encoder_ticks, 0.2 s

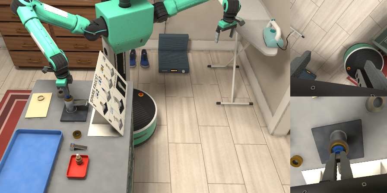R joints 12 126 -29 122 -63 62 -48, 381 -514 152, 0 1 -100, -87 50 0, 8. L joints 144 70 -127 104 108 -100 30, 510 469 266, 0 0 -100, 0 -100 0, 110. Torso joints 618. Base. Camera 1519 -688 1187, -61 36 -70, 50 87 1
2188,3479,1721,3432,1327,2748,1499,8,3682,2844,604,3231,3282,913,2389,110,618,0,0,2048

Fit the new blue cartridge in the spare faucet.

2190,3478,1718,3432,1328,2747,1498,0,3681,2842,604,3231,3283,913,2389,110,617,0,0,2048
